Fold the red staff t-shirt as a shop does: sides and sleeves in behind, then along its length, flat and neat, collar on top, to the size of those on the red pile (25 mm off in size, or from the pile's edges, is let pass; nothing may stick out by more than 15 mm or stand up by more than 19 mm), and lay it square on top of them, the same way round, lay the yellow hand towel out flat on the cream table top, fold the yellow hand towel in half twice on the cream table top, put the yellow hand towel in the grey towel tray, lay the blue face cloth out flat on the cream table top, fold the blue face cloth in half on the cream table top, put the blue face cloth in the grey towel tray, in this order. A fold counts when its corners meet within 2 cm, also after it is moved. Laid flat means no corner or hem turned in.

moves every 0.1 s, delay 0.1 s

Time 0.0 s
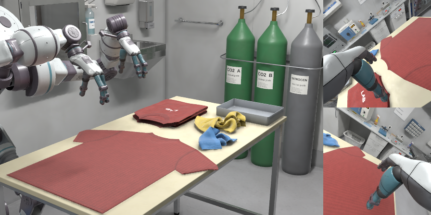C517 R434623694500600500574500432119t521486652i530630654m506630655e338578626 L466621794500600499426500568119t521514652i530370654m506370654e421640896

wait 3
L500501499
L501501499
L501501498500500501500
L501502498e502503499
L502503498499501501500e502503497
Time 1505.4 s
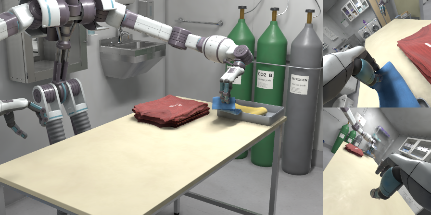C517 R381645661544587523576450541060t521518653i530598655m506598655e285581724 L583658804492599486552516584004t526459654i530433656m506435654e528598910

L495514493498500501500
L496514494498500501500
L495515493498500501500
L495516493497500501500
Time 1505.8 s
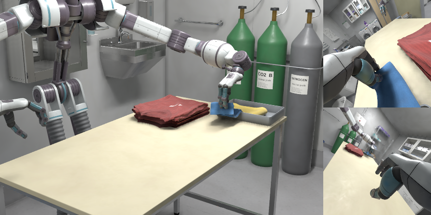C517 R381645661544587523576450541060t521518653i530598655m506598655e285581724 L581664801490598484551519584004t526459654i530433656m506435654e527602908

L495514493497500501500
L495512494498500501500
L494509493498500501500
L494507492498500501500
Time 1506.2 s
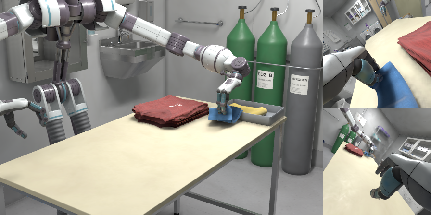C517 R381645661544587523576450541060t521518653i530598655m506598655e285581724 L579671798489597481551522583004t526459654i530433656m506435654e525606905

L493504490
L491502487499500501500e500500494
L489501484
L488501482
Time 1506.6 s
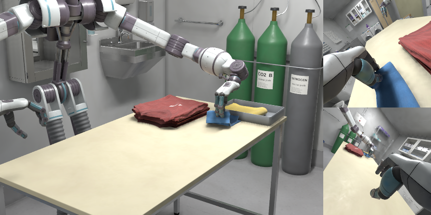C517 R381645661544587523576450541060t521518653i530598655m506598655e285581724 L575673793487597479551525583004t526459654i530433656m506435654e524608903

L486502481499500500500
L486501480
L486500480499500501500
L486500479
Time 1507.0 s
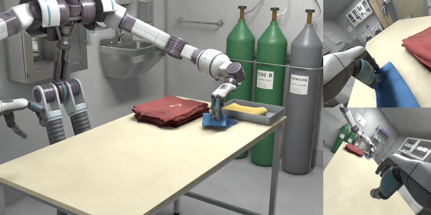C517 R381645661544587523576450541060t521518653i530598655m506598655e285581724 L570673785487597478550525583004t526459654i530433656m506435654e523609900

L487501480
L488500482499500500500e499501491
L489500484e499500493
L491500487e499501493
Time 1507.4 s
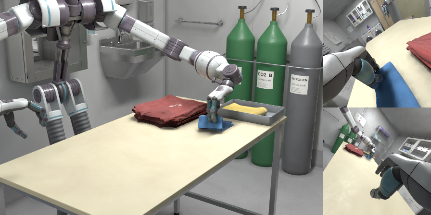C517 R381645661544587523576450541060t521518653i530598655m506598655e285581724 L564673775486596477550527582004t526458654i530433656m506435654e522610895

L493500491499501500500e499502495
L496499494
hold
hold
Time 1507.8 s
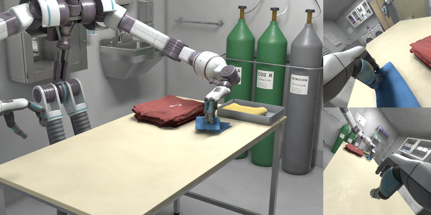C517 R381645661544587523576450541060t521518653i530598655m506598655e285581724 L561673772486596477551527582004t526458654i530433656m506435654e522611893

hold
hold
hold
L500501500499500501500
L499501499497500502500
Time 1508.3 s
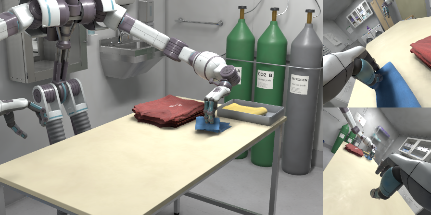C517 R381645661544587523576450541060t521518653i530598655m506598655e285581724 L561673772486596476551528582004t526458654i530433656m506435654e522611893

L499501498495500504500
L499501498494500505500
L498502498493500504500
L498503498493499504500
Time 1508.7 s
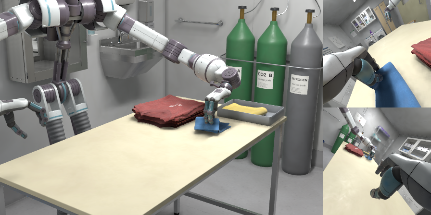C517 R381645661544587523576450541060t521518653i530598655m506598655e285581724 L560674771481593469549536579004t525458653i530433656m506435654e521614892

L498502498494499504500
L498502498496500503500
L499503498
L499504498
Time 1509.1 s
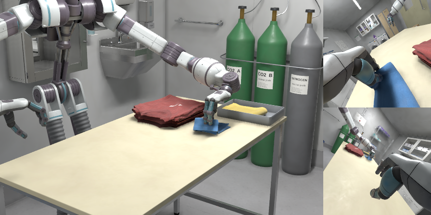C517 R381645661544587523576450541060t521518653i530598655m506598655e285581724 L559675770477590462546544577004t525458653i530432656m506435654e518617892

L499506499
L499506499501500499500
L499506499
L499506499501500499500
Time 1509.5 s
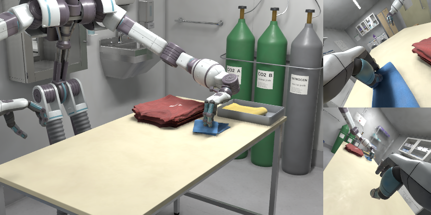C517 R381645661544587523576450541060t521518653i530598655m506598655e285581724 L559677769477590463547543577004t525458653i530432656m506435654e518618890

L499507499502500499500
L499505499502500499500
L500503498503500498500
L499503498505500497500
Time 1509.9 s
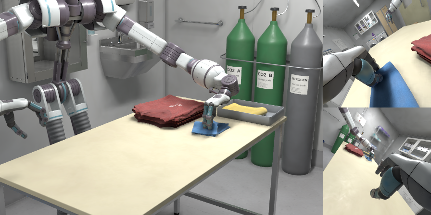C517 R381645661544587523576450541060t521518653i530598655m506598655e285581724 L559680769478591466547540578004t525458653i530432656m506435654e518618889

L498502497508500495500
L498502497511500493500e508486497
L497501496512501492500
L497501495512501492500
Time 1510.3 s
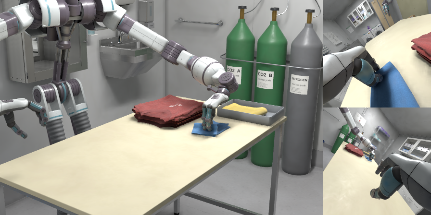C517 R381645661544587523576450541060t521518653i530598655m506598655e285581724 L558681768486597478550526583004t525459654i530433656m506435654e520615888

L497503495512500493500
L499501496511500493500
L499500498508500495500
L499500499505500497500
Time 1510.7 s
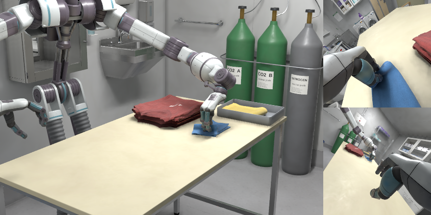C517 R381645661544587523576450541060t521518653i530598655m506598655e285581724 L558682767497600495552506585004t525459654i530433656m506435654e522609884

L500500499503500498500
hold
hold
hold
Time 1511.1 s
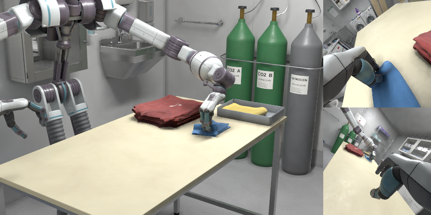C517 R381645661544587523576450541060t521518653i530598655m506598655e285581724 L558682766499600498552502585004t525459654i530433656m506436654e522607883

L500501500
L499503501
L499504500
L500505500
L500505500
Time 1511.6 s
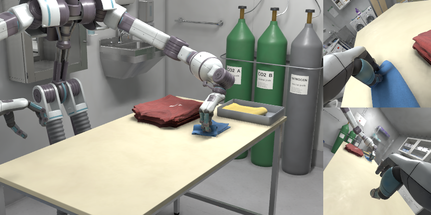C517 R381645661544587523576450541060t521518653i530598655m506598655e285581724 L558683767499600498552502585004t525459654i530433656m506436654e522608883

L500506500e500499498
L500499500
hold
hold
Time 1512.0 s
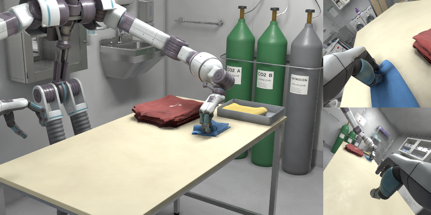C517 R381645661544587523576450541060t521518653i530598655m506598655e285581724 L558683767499600498552502585004t525459654i530434656m506436654e522607883

hold
hold
hold
hold
L500502500
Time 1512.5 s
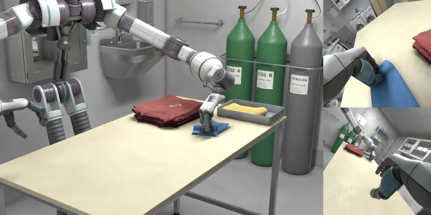C517 R381645661544587523576450541060t521518653i530598655m506598655e285581724 L557683767499600498552502585004t525459654i530434656m506436654e522607883

hold
L500502500
L500503499
hold
